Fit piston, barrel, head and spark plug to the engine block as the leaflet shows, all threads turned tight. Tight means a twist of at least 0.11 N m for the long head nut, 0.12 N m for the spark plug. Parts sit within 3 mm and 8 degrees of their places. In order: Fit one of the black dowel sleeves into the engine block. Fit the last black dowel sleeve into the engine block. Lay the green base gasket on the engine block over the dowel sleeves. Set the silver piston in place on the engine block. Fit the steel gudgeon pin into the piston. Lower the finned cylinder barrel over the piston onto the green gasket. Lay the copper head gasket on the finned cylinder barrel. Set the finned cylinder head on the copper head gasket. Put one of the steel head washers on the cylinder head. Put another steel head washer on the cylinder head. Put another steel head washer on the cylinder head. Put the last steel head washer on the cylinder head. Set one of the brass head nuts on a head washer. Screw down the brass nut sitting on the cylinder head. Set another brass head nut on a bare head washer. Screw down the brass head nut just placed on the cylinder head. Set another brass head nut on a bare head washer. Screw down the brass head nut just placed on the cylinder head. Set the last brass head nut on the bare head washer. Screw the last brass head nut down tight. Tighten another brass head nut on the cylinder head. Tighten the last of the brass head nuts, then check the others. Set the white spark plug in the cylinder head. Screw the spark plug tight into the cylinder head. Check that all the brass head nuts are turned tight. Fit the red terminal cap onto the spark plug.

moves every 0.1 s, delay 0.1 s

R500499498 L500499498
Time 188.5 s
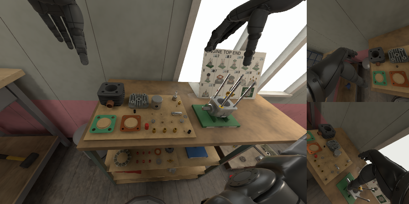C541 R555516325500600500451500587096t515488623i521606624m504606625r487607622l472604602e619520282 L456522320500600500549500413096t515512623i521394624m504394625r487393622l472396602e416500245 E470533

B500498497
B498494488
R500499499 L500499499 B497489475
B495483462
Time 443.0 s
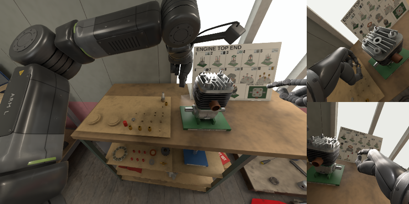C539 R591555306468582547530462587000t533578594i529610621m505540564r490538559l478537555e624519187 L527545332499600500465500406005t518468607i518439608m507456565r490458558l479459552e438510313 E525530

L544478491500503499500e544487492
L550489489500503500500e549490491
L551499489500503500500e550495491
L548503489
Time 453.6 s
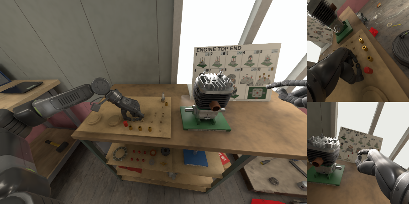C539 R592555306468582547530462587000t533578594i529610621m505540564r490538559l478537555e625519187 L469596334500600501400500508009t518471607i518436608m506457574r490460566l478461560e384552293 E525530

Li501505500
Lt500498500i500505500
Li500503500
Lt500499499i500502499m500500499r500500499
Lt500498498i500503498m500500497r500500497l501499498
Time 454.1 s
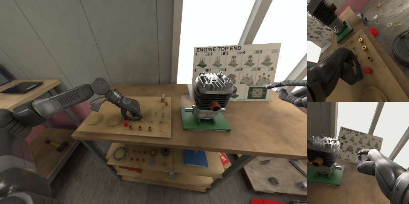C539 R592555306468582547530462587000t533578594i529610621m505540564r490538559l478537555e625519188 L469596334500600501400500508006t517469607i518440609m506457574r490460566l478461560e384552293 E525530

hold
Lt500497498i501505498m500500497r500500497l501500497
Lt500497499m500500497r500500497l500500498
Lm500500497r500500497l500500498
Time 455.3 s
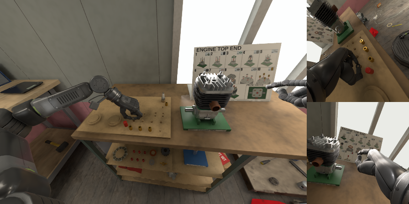C539 R592555306468582547530462587000t533578594i529610621m505540564r490538559l478537555e625519187 L470593334500600500400500508005t518468607i518440608m506455565r490458558l479459552e384552293 E525530

L522472497500489500500
L533466497500483500500
L541463496500480500500
L544461495500478500500
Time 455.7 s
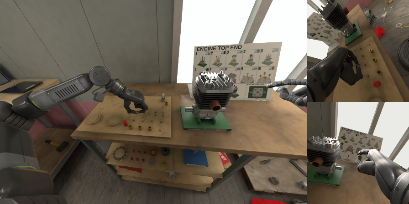C539 R592555306468582547530462587000t533578594i529610621m505540564r490538559l478537555e625519187 L479582333500600500400500491005t518468607i518440608m506455565r490458558l479459552e387548296 E525530

L545460495500477500500
L545460495500477499500
L545461495500477499500t500499499i501504498
L544461495500477500500m500501501r500500501l500501501
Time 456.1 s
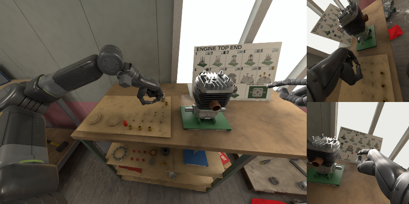C539 R592555306468582547530462587000t533578594i529610621m505540564r490538559l478537555e624519187 L497566331500600500408500461005t518468607i518440608m506455565r490458558l479459552e398540307 E525530

L544461495500477500500m500501502r500500502l500501502e548460516
L544461495500477500500
L545460495501477499500m500500502
L546463495500477499500
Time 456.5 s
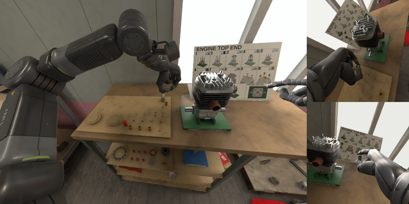C539 R591555306468582547530462587000t533578594i529610621m505540564r490538559l478537555e624519187 L517549329500600500427500431005t518468607i519440608m506456567r490458560l478460554e423521314 E525530

L547467495500478500500
L550478495500479500500
L551487495501481500500e562476491
L543495496501486500500e551483490
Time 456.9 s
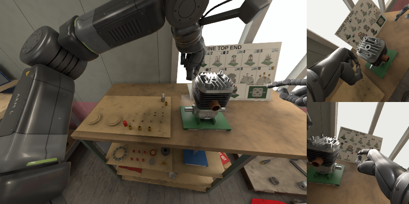C539 R591555306468582547530462587000t533578594i529610621m505540564r490538559l478537555e624519187 L537539328500600500450499413005t518468607i519440608m506456568r490458560l478460554e448509313 E525530

L531497497501490499500
L515499498500495499500
hold
hold
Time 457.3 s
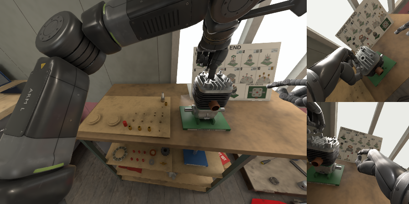C539 R591555306468582547530462587000t533578594i529610621m505540564r490538559l478537555e624519187 L546539327500600500458500409005t518468607i519440608m506456568r490458560l478460554e457507310 E525530

hold
hold
hold
hold
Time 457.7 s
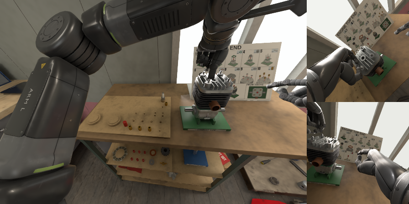C539 R591555306468582547530462587000t533578594i529610621m505540564r490538559l478537555e624519187 L546539327500600500458500409005t518468607i519440608m506456568r490458560l478460554e457507310 E525530

hold
L497500500
hold
L497499500
hold
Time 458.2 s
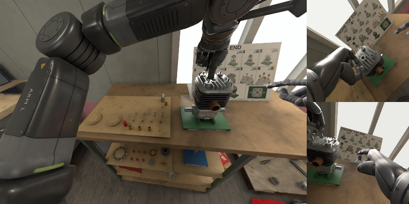C539 R591555306468582547530462587000t533578594i529610621m505540564r490538559l478537555e624519187 L546539327500600500458500409005t518468607i519440608m506456568r490458560l478460554e457507311 E525530

hold
hold
L499503500
L499506500
hold
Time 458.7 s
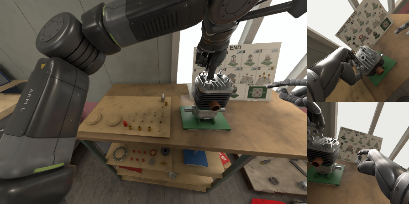C539 R591555306468582547530462587000t533578594i529610621m505540564r490538559l478537555e624519187 L546540327500600500458500409005t518468607i519440608m506456568r490458560l478460554e457507311 E525530

L498501499
hold
hold
hold
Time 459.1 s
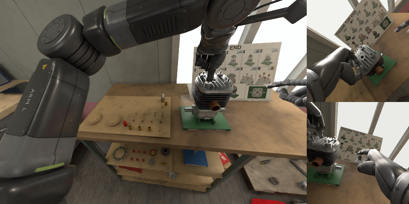C539 R591555306468582547530462587000t533578594i529610621m505540564r490538559l478537555e624519187 L545541327500600500458500409005t518468607i519440608m506456568r490458560l478460554e457508311 E525530

L499500500
L499501500
L499503499
L499502499
hold
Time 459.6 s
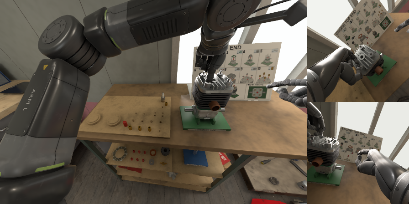C539 R591555306468582547530462587000t533578594i529610621m505540564r490538559l478537555e624519187 L546542327500600500458500409005t518468607i519440608m506456568r490458560l478460554e457508311 E525530

L498500500
hold
hold
hold
L498500500
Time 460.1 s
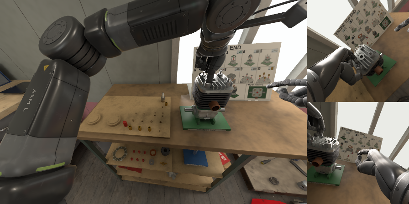C539 R591555306468582547530462587000t533578594i529610621m505540564r490538559l478537555e624519187 L546543327500600500458500409005t518468607i519440608m506456568r490458560l478460554e456508312 E525530

L498501500
hold
L499501500
L499500499
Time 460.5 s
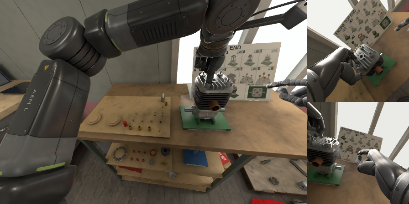C539 R591555306468582547530462587000t533578594i529610621m505540564r490538559l478537555e624519187 L545543327500600500458500409005t518468607i519441608m506456568r490458560l478460554e456509312 E525530

hold
hold
L499502499
L499505499
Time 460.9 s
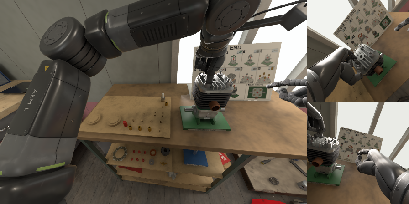C539 R591555306468582547530462587000t533578594i529610621m505540564r490538559l478537555e624519187 L546543327500600500458500409005t518468607i519441608m506456568r490458560l478460554e457509312 E525530

hold
L498501500
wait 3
Lt499500500i500502499
Lt500500499i500501500
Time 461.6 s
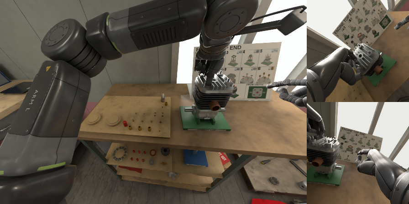C539 R591555306468582547530462587000t533578594i529610621m505540564r490538559l478537555e624519187 L546545327500600500458500409005t518468607i519441608m506456568r490458560l478460554e456509312 E525530

Lt500501500i500499500
Lt500502500i500498500
Lt500503501i500497500
Lt500505500i499493500m500500502r500500502l500500501
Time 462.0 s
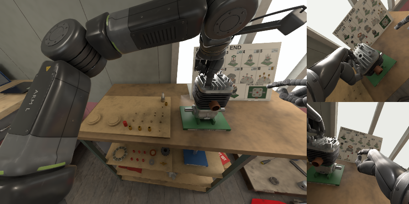C539 R591555306468582547530462587000t533578594i529610621m505540564r490538559l478537555e624519187 L546545327500600500458500409006t518469607i519440608m506456568r490458560l478460554e456509312 E525530

Lt500505501i499492500m500500504r500502503l500500502
Lt499503499m500500505r500501505l500500503
Lr500501503l500500502
Lm500500502r500500502l500500502
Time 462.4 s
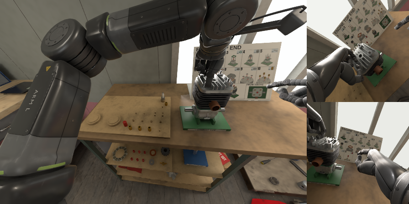C539 R591555306468582547530462587000t533578594i529610621m505540564r490538559l478537555e624519187 L545545327500600500458500409016t517475607i518431608m506456572r490460564l478460557e456509312 E525530

Lm500500501r500500502
Lm500500501l501501502
L499494499
L499486499
L499480499
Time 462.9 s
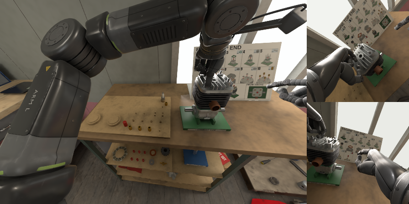C539 R591555306468582547530462587000t533578594i529610621m505540564r490538559l478537555e624519187 L546544327500600500458500409016t517475606i518431608m506456574r490460566l479461559e456509312 E525530

L499479499
L498484500e502491494
L498492500e500494496
Le500499499
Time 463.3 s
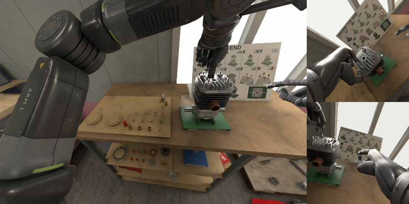C539 R591555306468582547530462587000t533578594i529610621m505540564r490538559l478537555e624519187 L546537327500600500458500409016t517475606i518431608m506456574r490460566l479461559e457506310 E525530

hold
hold
hold
Lt501502504i499497505
Lt501512514i497485514
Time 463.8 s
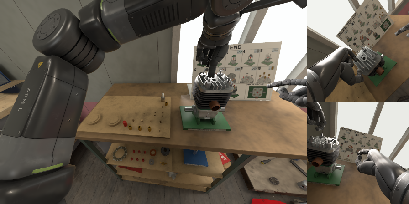C539 R591555306468582547530462587000t533578594i529610621m505540564r490538559l478537555e624519187 L546537327500600500458500409016t517475606i518431608m506456574r490460566l479461559e457506310 E525530

Lt500525517i497472515
Lt498530512i499470508
Lt499525503
Lt498513499i501493499
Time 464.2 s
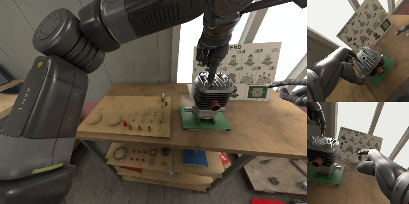C539 R591555306468582547530462587000t533578594i529610621m505540564r490538559l478537555e624519187 L546537327500600500458500409055t517499624i514401625m506456574r490460566l479461559e457506310 E525530

hold
hold
L496490499500502500500t499494501i500502501
L491484499500505500500t500488501i500508501
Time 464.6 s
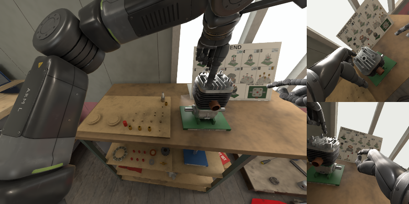C539 R591555306468582547530462587000t533578594i529610621m505540564r490538559l478537555e624519187 L545537327500600500458500409071t515512623i515395624m506456574r490460566l479461559e457506310 E525530

L482489498500511500500t500485501i500511502
L473502497500517500500t500488500i500512500
L467510497500521500500t500488500i500513500
L466511496500522499500t500487500i500511500
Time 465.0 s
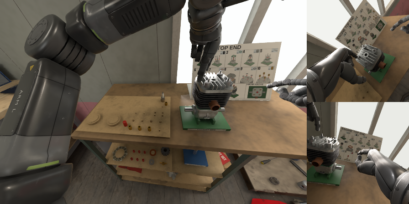C539 R591555306468582547530462587000t533578594i529610621m505540564r490538559l478537555e624519187 L536535326500600500440500420044t515493624i515411625m506456574r490460566l479461559e445509313 E525530

L467511496500523500500t500487500i500512500e458521507
L467511495500523500500t500489500i500512500
L466511496500523500500t500491500i500512500
L466511496499523500500t500499500i500504500
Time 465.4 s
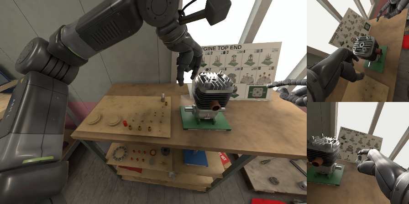C539 R591555306468582547530462587000t533578594i529610621m505540564r490538559l478537555e624519187 L525539325500600501420501440024t515480625i515424625m506456574r490460566l479461559e432516315 E525530

L466511496499523500500t501484496i502517496m500500498r500500498l500500498
L467511496500523500500t500498500i500504500m500500501r499500500l500501500
L466511496500523500500t501492498i501508498m500500499r500500499
L467511496500523501500t502481494i503519494m500500498r500499498l500500498
